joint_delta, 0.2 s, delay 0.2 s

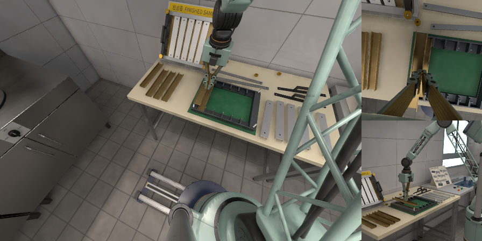R joints -27 29 115 1 35 26, 624 304 103, 0 1 -100, 0 -100 -1, 2. Torso joints 41. Base. Camera 42 236 634, 47 20 -86, 39 -92 0

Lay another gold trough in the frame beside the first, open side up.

R551500537486468461498 B500500500
